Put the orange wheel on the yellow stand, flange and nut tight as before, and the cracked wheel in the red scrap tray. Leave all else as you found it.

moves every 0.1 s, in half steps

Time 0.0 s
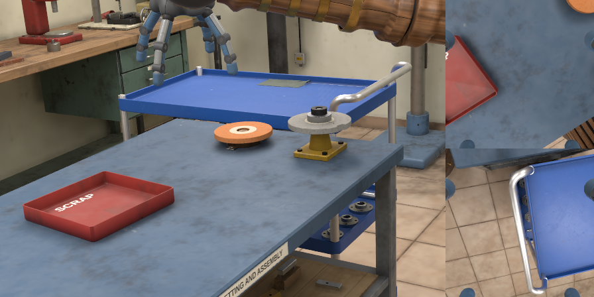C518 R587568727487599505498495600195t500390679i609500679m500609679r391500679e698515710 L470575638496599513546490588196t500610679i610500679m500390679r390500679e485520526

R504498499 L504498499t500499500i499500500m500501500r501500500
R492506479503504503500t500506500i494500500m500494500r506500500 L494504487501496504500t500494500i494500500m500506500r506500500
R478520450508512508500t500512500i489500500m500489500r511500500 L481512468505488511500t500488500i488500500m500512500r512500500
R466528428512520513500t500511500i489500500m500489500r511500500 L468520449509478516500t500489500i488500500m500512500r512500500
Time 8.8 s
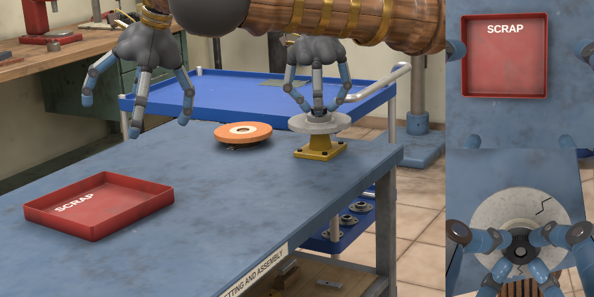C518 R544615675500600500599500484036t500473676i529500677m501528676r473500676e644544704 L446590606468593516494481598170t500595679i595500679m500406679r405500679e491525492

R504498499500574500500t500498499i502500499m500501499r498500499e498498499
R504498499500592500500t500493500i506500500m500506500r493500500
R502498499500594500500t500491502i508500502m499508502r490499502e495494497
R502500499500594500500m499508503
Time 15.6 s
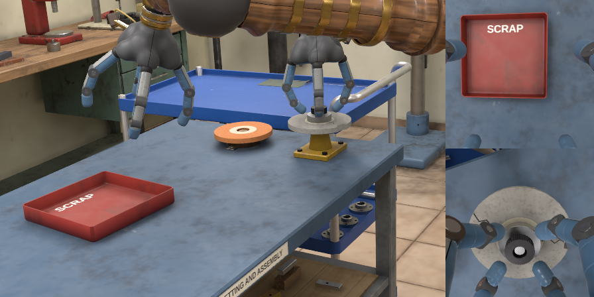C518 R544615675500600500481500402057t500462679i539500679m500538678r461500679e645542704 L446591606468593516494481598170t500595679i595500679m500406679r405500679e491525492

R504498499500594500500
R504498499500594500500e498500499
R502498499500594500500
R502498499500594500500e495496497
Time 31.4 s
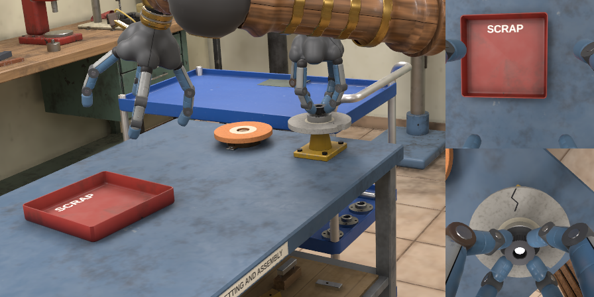C518 R544615675500600500579500439032t500474678i526499678m500526678r474499677e645543704 L446591606468593516494481598170t500595679i595500679m500406679r405500679e491525492

R504496499501406502500e493504498
R504496499500412500500
R504496499500446500500
R504496499500482500500
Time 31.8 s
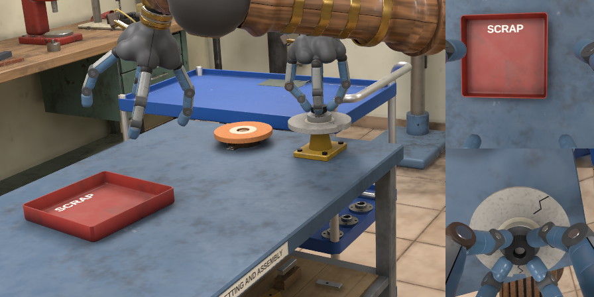C518 R544614675500600500599500486032t500474678i526499678m500526678r474499677e645544704 L446591606468593516494481598170t500595679i595500679m500406679r405500679e491525492

hold
hold
R504496499501498502500t500506497i493499497m500492496r507501497
R504496499501496502500t500501500i499500500m500499500r501500500
R504496499500494500500t500499500i501500500m500501500r499500500
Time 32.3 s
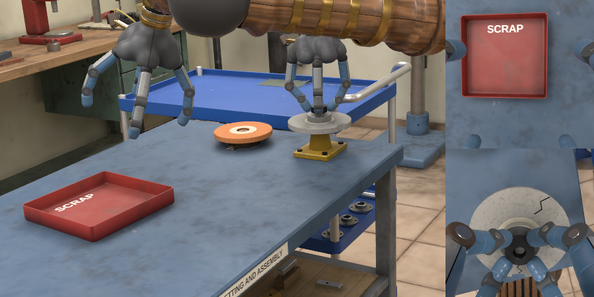C518 R544614675500600500599500488034t500473678i527499678m500527679r473499678e645544704 L446591606468593516494481598170t500595679i595500679m500406679r405500679e491525492

R502496499500502500500t500499500i501500500m500502500r498500500
R502496499500538500500t500498499i502500499m500502499r498501499e495494497
R504498499500574500500t500498499i502500499m500502499r497500499
R504498499500590500500t500491500i509500500m500509500r491500500e498498499
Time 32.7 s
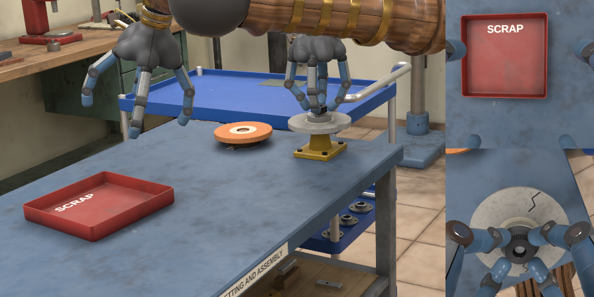C518 R544614675500600500592500461038t500471678i529499678m500529678r471499677e645544704 L446590606468593516494481598170t500595679i595500679m500406679r405500679e491525492

R502498499500594500500t500491501i509501501m500510501r491500501
R502498499500596500500i508501501e495498497
R504500499500596500500t500497500
R502498499500594500500e495496497
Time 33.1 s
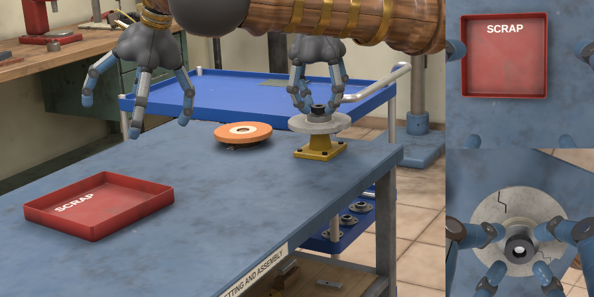C518 R544614675500600500543500410056t500462679i538500678m500538679r463499678e645543704 L446591606468593516494481598170t500595679i595500679m500406679r405500679e491525492

R502498499500594500500t500499500r499501501
R504498499500594500500e498498499
R504498499500594500500
R502498501500594500500e495496497
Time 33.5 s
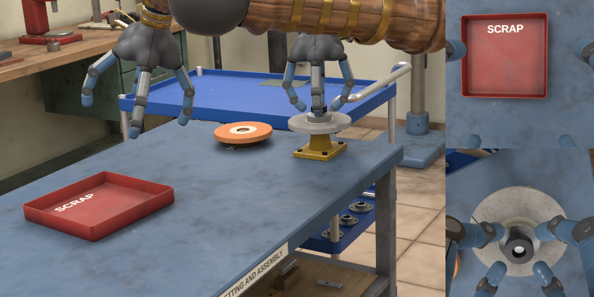C518 R544614675500600500473500404058t500461679i538500679m500539679r461500679e645542704 L446590606468593516494481598170t500595679i595500679m500406679r405500679e491525492

R502500499500594500500
R504498499500594500500e495496497
R504498499500594500500
R502498499500594500500e495496497
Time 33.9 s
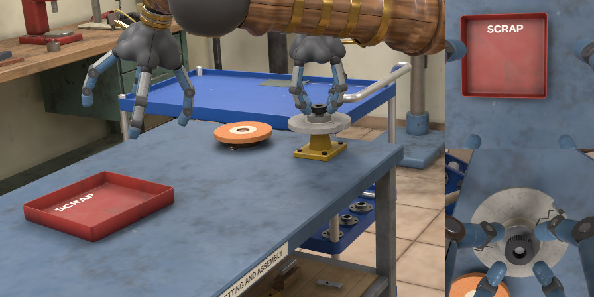C518 R544614675500600500416500446058t500461679i538500679m500539679r461500679e645541704 L446591606468593516494481598170t500595679i595500679m500406679r405500679e491525492

R502498499501594502500
R502496499501594502500e498496499
R504498499498594501500
R504498499498594501500e495494497
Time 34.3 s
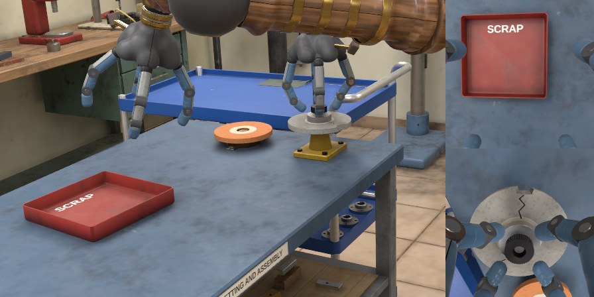C518 R544614675500600500401500515058t500461679i538500679m500539679r461500679e645540704 L446590606468593516494481598170t500595679i595500679m500406679r405500679e491525492

R504500501500594500500
R502496499500594500500t500504500i496500500m500495500r505500500
R502498499500594500500t500510500i491500500m500489500r511500500e495496497
R504498499500588500500t500512500i489500500m500487500r513500500
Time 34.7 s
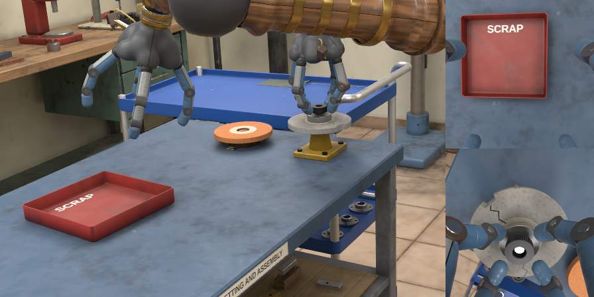C518 R544614675500600500430500571054t500463679i537500679m500537679r463500679e645538704 L446590606468593516494481598170t500595679i595500679m500406679r405500679e491525492

R504498499500558500500t500505500i495500500m500498499r502500499
R504498499500524500500t500504498i493500498m500493497r507500497
R502498499501506502500t500507496i488500495m500487494r513500494
R502498499501496502500t500513495i482500492m500480492r520500492
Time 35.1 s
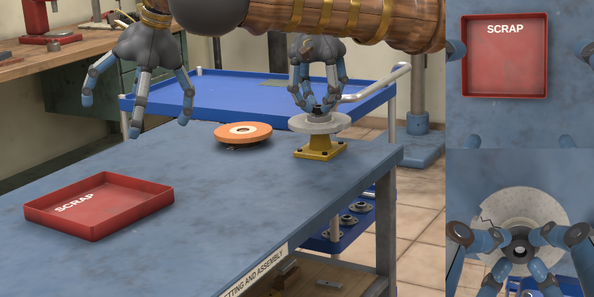C518 R544614675500600500460500592034t500473678i527500678m500527678r473500678e645538704 L446591606468593516494481598170t500595679i595500679m500406679r405500679e491525492

R502498499500462500500t500510496i486500494m500485494r515500494e495500497
R501498498500424500500
R503498497500408500500t500510495i485500493m501484492r516500492e496512499
R504498499498406501500e496508499
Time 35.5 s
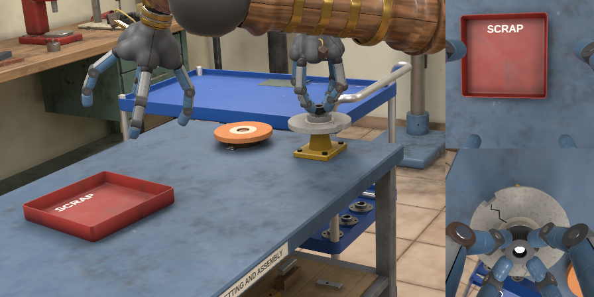C518 R544614675500600500423500564032t500474678i526501678m499526678r474500678e645538704 L446590606468593516494481598170t500595679i595500679m500406679r405500679e491525492

R504498499500404500500
R504498499500404500500r517501492e493510498
R504498499500406500500i485499492
R504498499500406500500e493508498
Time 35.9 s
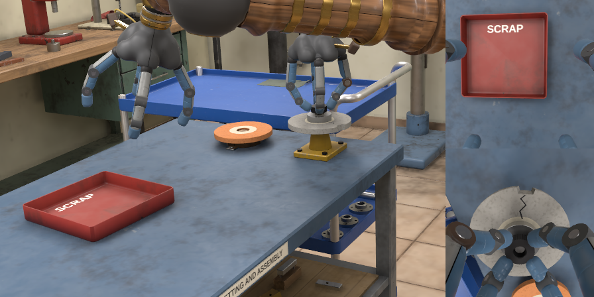C518 R544614675500600500400500496032t500474678i526500678m500526678r474500678e645540704 L446591606468593516494481598170t500595679i595500679m500406679r405500679e491525492

R504498499500404500500
R503498497500404500500e493510498
R504498499500406500500
R504498499500406500500e491506496
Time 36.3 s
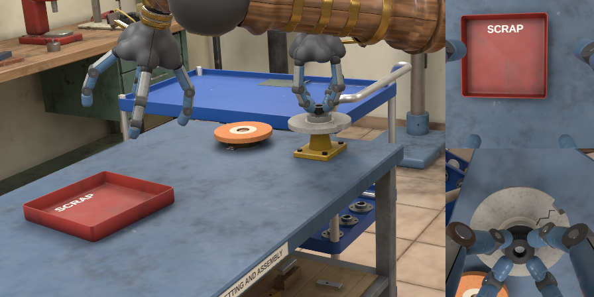C518 R544614675500600500428500431032t500474678i526500678m500526678r474500678e645542704 L446590606468593516494481598170t500595679i595500679m500406679r405500679e491525492

R504498499500406500500
R504498499500406500500e491504496
R504498499500406500500
R504496499500406500500e491504496
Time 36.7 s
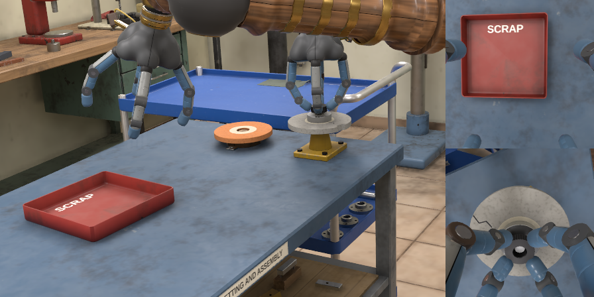C518 R544614675500600500492500400032t500474678i526500678m500526678r474500678e645542704 L446590606468593516494481598170t500595679i595500679m500406679r405500679e491525492

R504496499500404500500
R504498499500404500500e498504499
R504496499500406500500
R504496499500406500500e491504496
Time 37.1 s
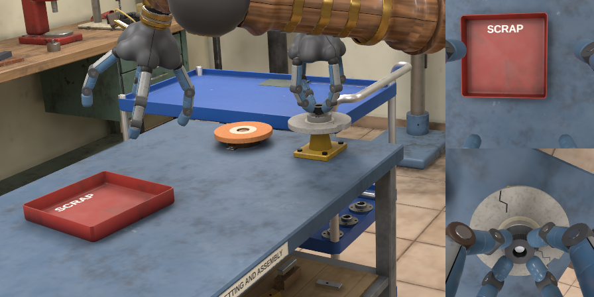C518 R544614675500600500553500415032t500474678i526500678m500526678r474500678e645543704 L446590606468593516494481598170t500595679i595500679m500406679r405500679e491525492

R502496499501406502500
R502496499501406502500e498502499
R504496499500412500500
R502494499500446500500
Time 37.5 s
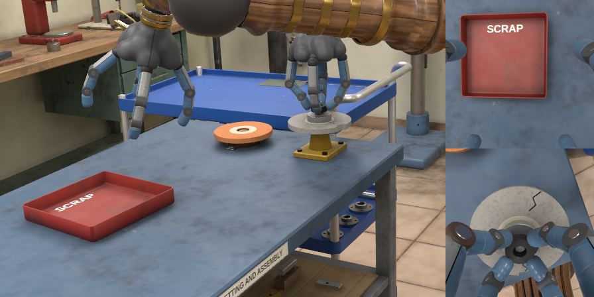C518 R544614675500600500596500471032t500474678i526500678m500526678r475500678e645544704 L446591606468593516494481598170t500595679i595500679m500406679r405500679e491525492

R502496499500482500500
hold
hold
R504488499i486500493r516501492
